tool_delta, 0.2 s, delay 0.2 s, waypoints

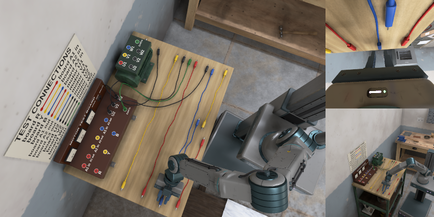R 20 1131 -87, -27 72 -64, 92 1 -38, 23. Base. Camera 1171, 2 96 27, 100 -2 0

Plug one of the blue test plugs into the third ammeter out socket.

R509501519500500500500 B500500500
